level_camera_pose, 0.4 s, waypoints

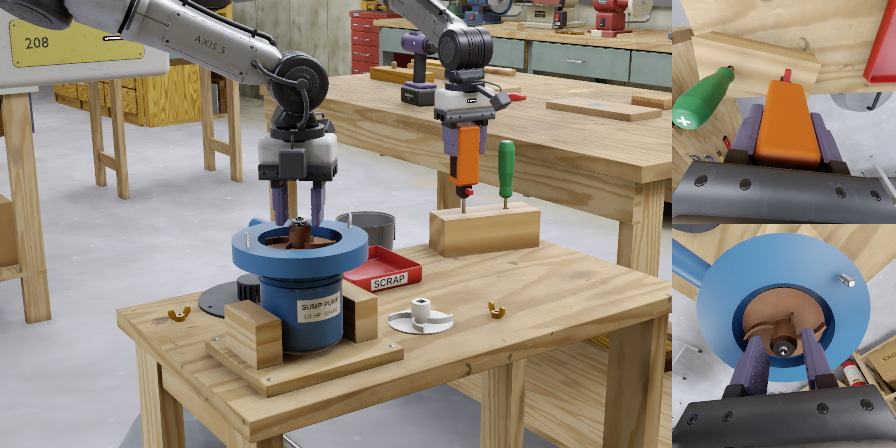R -53 327 1206, 0 100 0, 99 0 -14, 36. L 223 335 1674, 1 100 0, -95 1 -32, 42. Base. Camera 526, 0 27 96, 100 2 0
R487582552500600500599500486036 L556584669501600500405501468042 B500500500

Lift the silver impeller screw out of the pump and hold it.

L556585668501600500405501468032
